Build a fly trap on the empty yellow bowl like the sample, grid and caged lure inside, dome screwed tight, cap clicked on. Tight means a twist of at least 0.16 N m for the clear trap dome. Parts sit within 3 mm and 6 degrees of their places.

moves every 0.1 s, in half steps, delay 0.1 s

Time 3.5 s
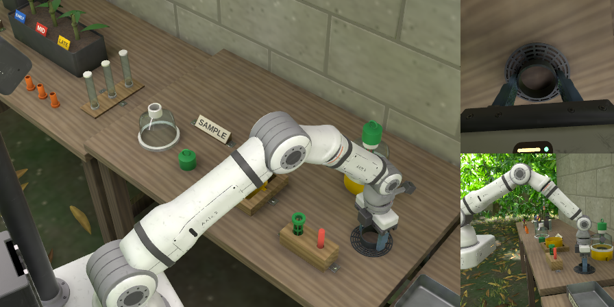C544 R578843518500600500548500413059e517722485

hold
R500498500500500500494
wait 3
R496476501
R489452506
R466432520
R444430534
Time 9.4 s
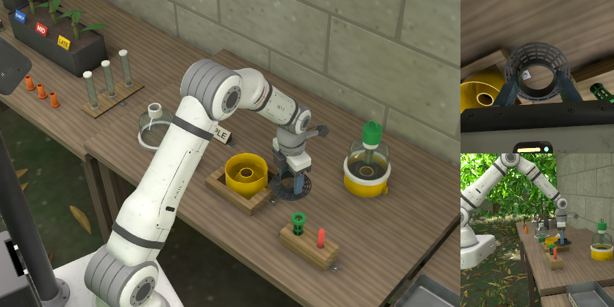C544 R526822551500600500548500413059e485699498

R411470556
R413474554
R418484551
R425494547
R446510534
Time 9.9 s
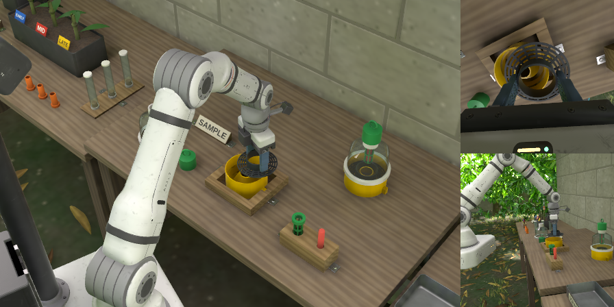C544 R505816564501600500548500412059e472695502

R468518519
R487516507
hold
hold
hold
R501516501
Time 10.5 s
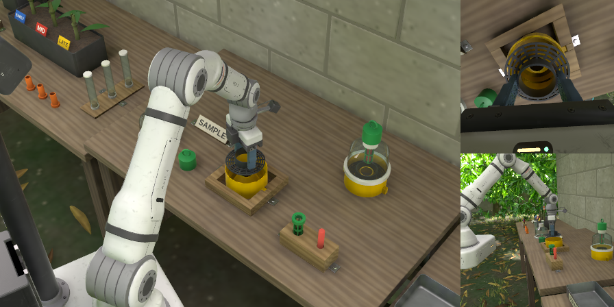C544 R499818568500600500548500413059e469697506

R501534501
R501542504
R501536501
R500534500
R500538500
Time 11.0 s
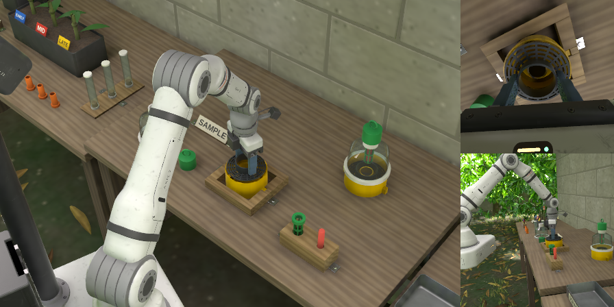C544 R499825569500600500548500413059e470701509

R500538500
R500534500500500500510
R499518499500500500509
R500506500
hold
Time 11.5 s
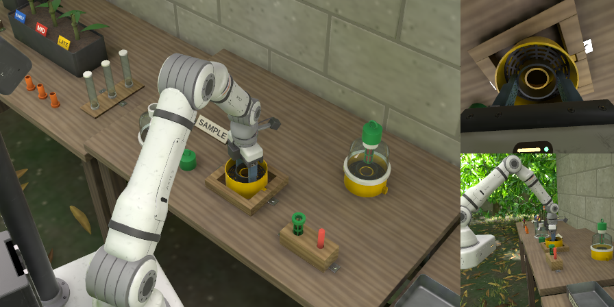C544 R499834569500600500548500413061e472705512

hold
hold
R500478500
R499456499
R503436494500498500500
R510432484500494500472
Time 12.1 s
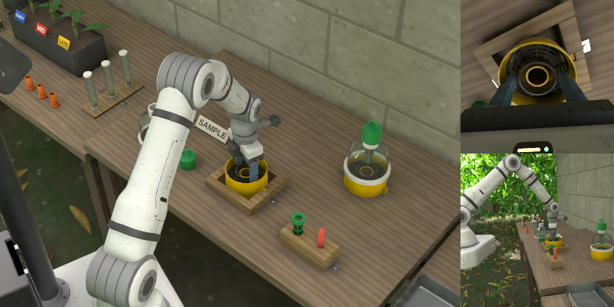C544 R499830569500600500548500413068e471703511

R528434460500492500500
R545442437500490500500
R557454419500490500500
R563468413500490500500
R564476409500490500500
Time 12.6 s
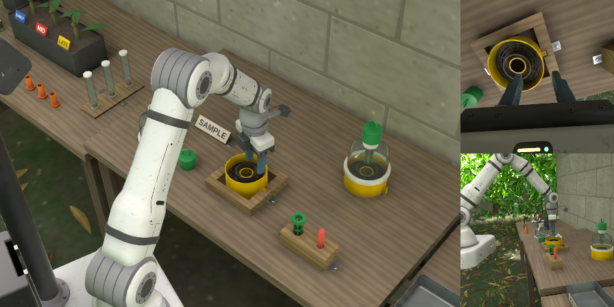C544 R507815558500600500554500416042e472692498

R564478409499490499500
R564480409499488499500
R564480409497488500500
R564480409499490501500
R564480409500490500500
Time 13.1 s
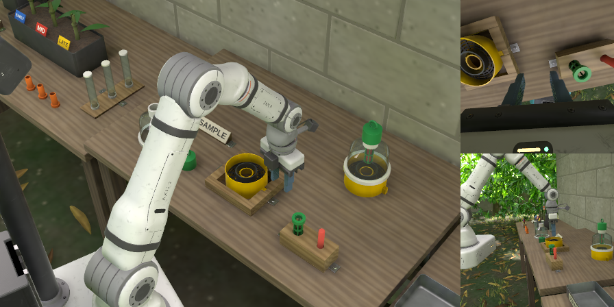C544 R523809535500600500562500422040e477686484

R563484410499490499500
R560488413499490499500
R557496419499490499500
R552504428500490500500
R538514447499490499500
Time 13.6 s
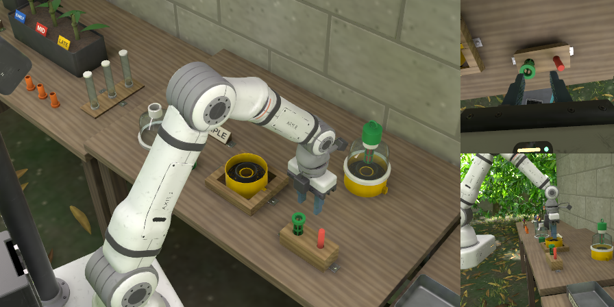C544 R538806513500600500569500427040e482683473

R524520467
R511516486499496499500
hold
hold
hold
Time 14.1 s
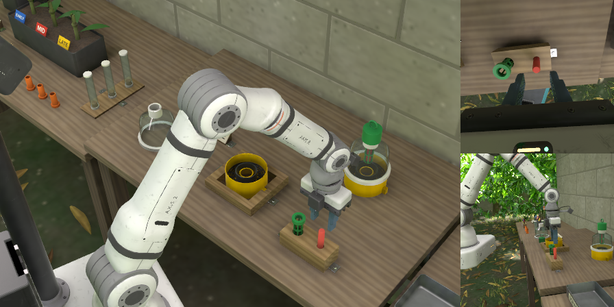C544 R544809504500600500573500431040e487685470

hold
hold
R499520501
R497540503
R496550501
R500542500500500500471
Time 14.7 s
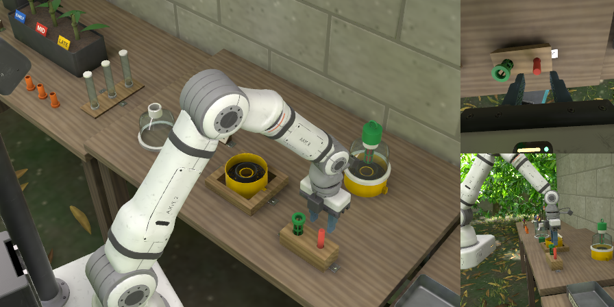C544 R544813505500600500573500431040e488686472

R499526499
R500512500
hold
R500500500
hold
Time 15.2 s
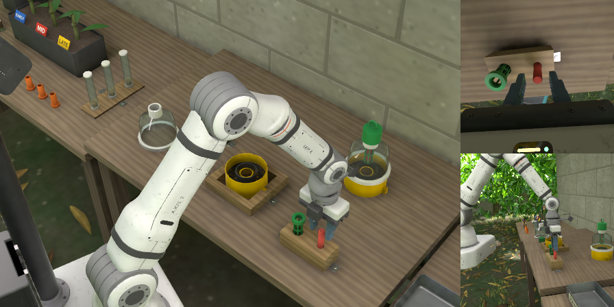C544 R544819505500600500573500431033e491689474

hold
hold
R499500499500500500495
hold
hold
hold
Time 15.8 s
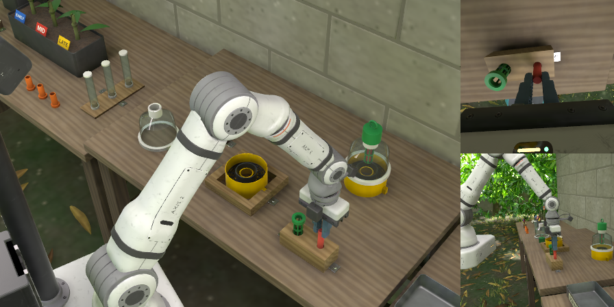C544 R544819505500600500573500431014e491689473

R500476500
R500450500
R499416501
R494398503
R482392516
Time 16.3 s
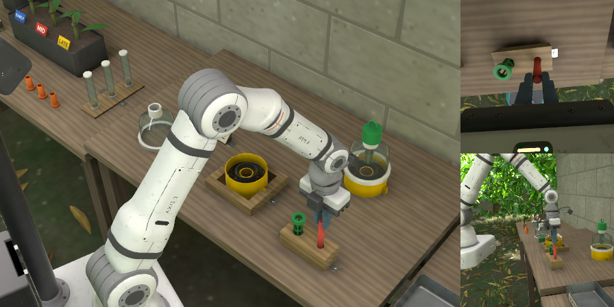C544 R543807505500600500573500431014e487685471

R463402531
R448426547
R442450550
R455482540
R473504524
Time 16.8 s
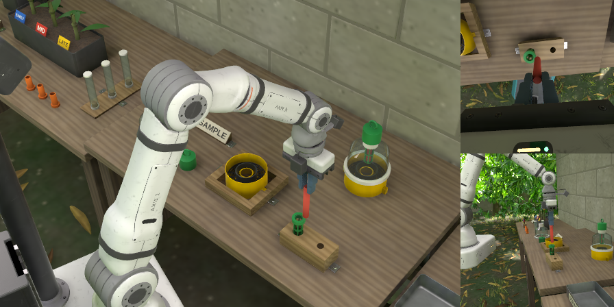C544 R533788514501600499572499431014e472677467

R487512510
hold
hold
hold
hold
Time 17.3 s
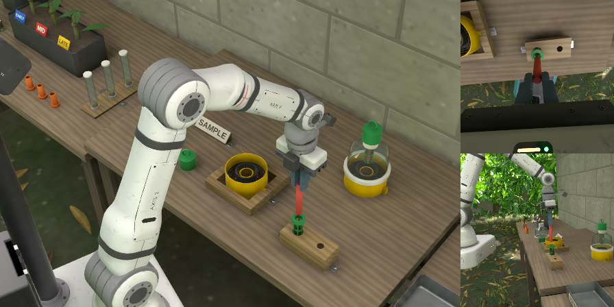C544 R531789516500600500572500431014e471677468

R503512503
R501526504
R501532504
R501530501
R500534500
R499546499
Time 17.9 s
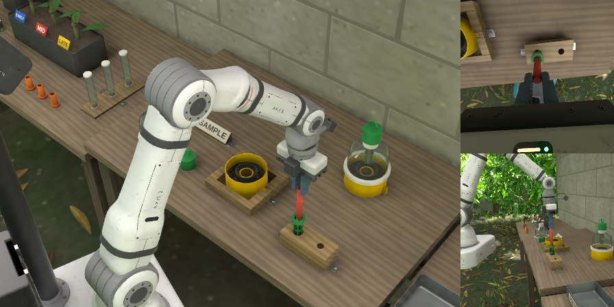C544 R531795517500600500573500431014e474679470

R500562500
R501568499
R501570499
R500564500
R500552500
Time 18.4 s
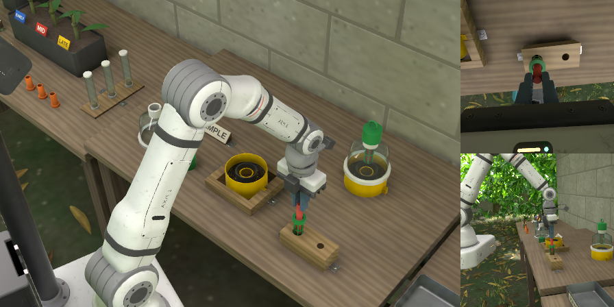C544 R531810517500600500573500431014e481684476

R500536500500500500534
hold
R500504500
hold
hold
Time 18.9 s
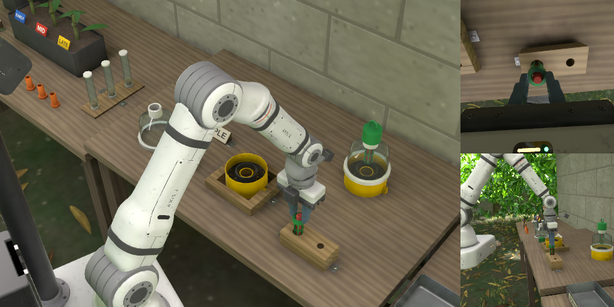C544 R531818517500600500573500431032e485687479

hold
hold
hold
hold
hold
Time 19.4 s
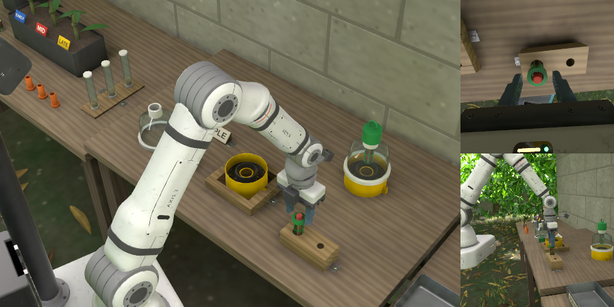C544 R531818517500600500573500431048e485687479

R499508499
R499516499500500500481
R499516499
R500508500
hold
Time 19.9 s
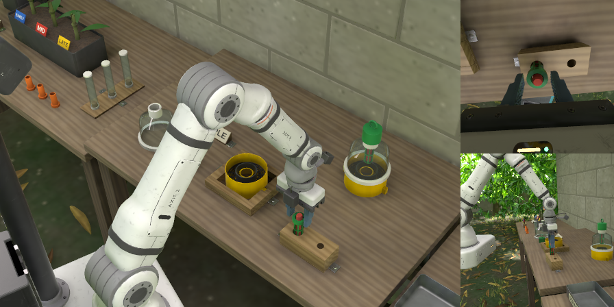C544 R531820517500600500573500431038e486688480

hold
hold
R500500500500500500495
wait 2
R500478500
R500454500
R500426500500492500500
R496414501500482500500
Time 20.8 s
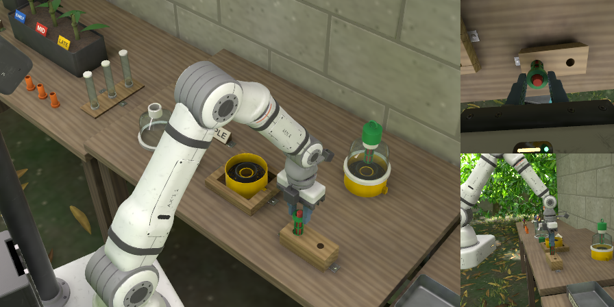C544 R531816517500600500573500431033e484686478

R487416513500472500500
R470430527500466500500
R451446550500462500500
R434460567500462500500
R424472580500462500500
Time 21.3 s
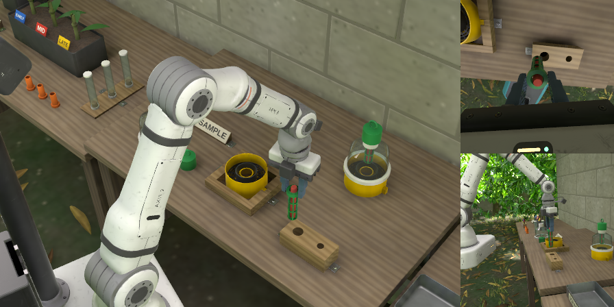C544 R526798522500600500587500450033e473679473

R421480583501464501500
R421484583501462501500
R420486581501462501500
R419486583500462500500
R419486583500464500500
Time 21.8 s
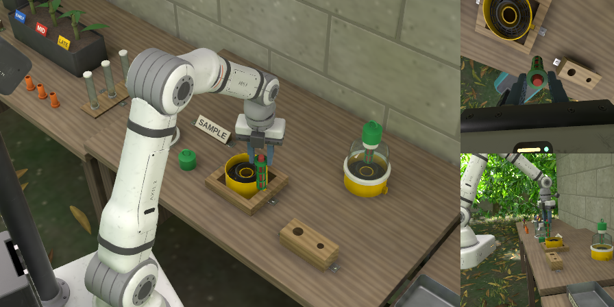C544 R507792542500600500598500481033e464679480

R421486583501464501500
R420486581500462503500
R421486583501462501500
R420488581500462500500
R420486581500462500500
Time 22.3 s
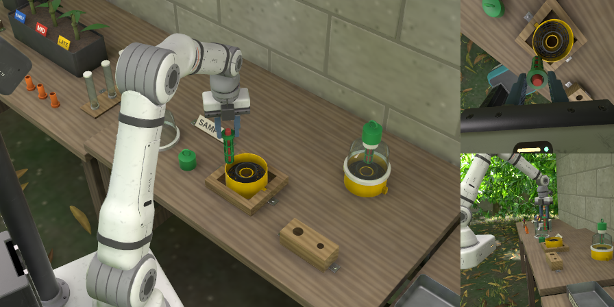C544 R487789563500600500599500514033e457682489

R420486581501462501500
R421486583501464501500
R421486583501464501500
R421486583500462500500
R420486581500462500500
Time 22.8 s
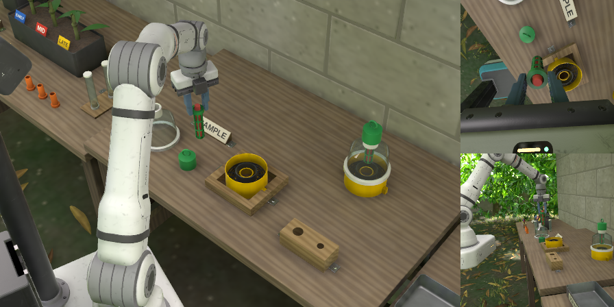C544 R467786584500600500589500545033e450688501

R420486581501462501500
R421488580501462501500
R426490578503462500500
R427494577501464499500
R430500571500464500500
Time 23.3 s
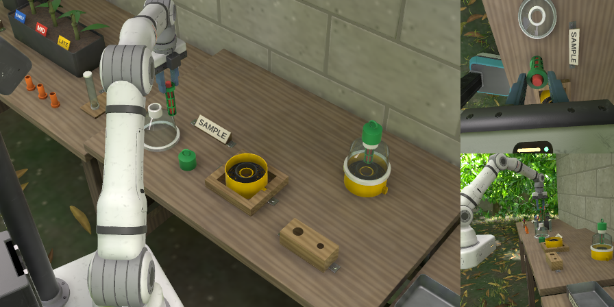C544 R447782605500600500569500572033e442700515

R435508565500464500500
R454518550501470501500
R471522530501478501500
R487516513501488501500
R496506504
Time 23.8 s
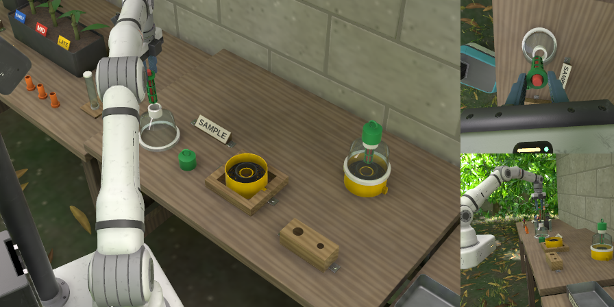C544 R434785619500600499547500588033e436715527

hold
hold
R506512503
R509524506
R509532506
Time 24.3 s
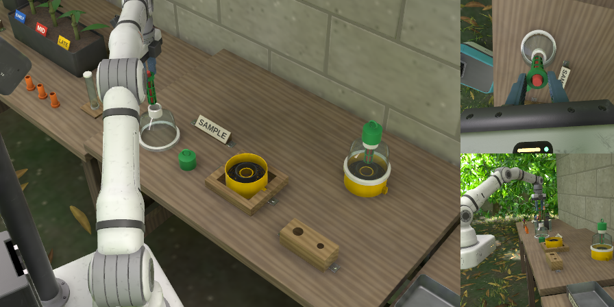C544 R434788620500600500545500589033e436716527

R503528503
R500532500
R500540500
R501556501
R503564500
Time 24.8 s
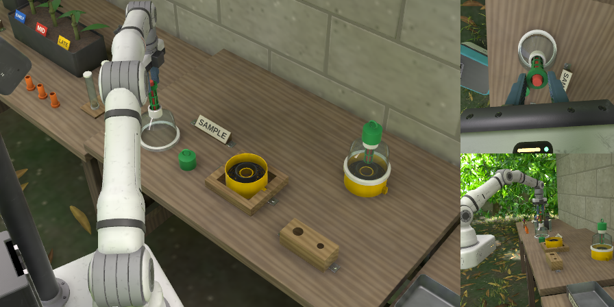C544 R434797621500600500545500589033e436719529

R501568499
R501564499
R500552500
R500534500
R500516500
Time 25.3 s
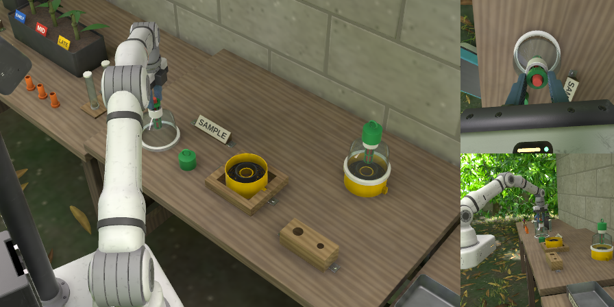C544 R435812621500600500545500589033e436724532

hold
hold
hold
hold
R500500500500500500522
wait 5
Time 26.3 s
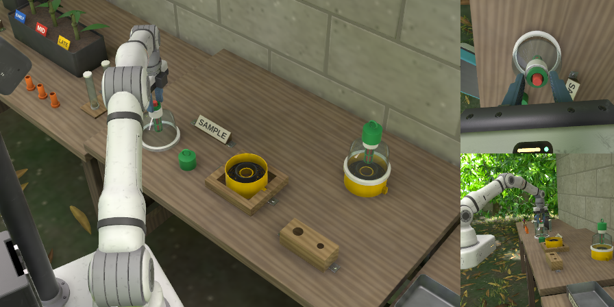C544 R435813621500600500545500589045e436725532

hold
hold
hold
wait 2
R499514499
R499526499
